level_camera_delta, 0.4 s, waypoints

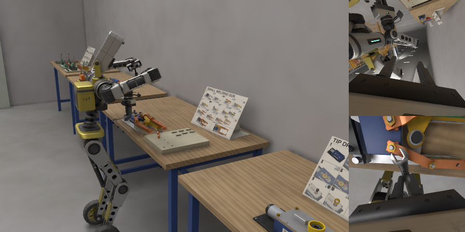R -322 712 2275, -1 100 -1, 73 0 -69, 18. L -293 421 2530, 20 6 -98, 89 -43 16, 56. Base. Camera 1664, 0 30 95, 100 0 0

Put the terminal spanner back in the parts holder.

R630492414500510500483 L500500500 B500500500
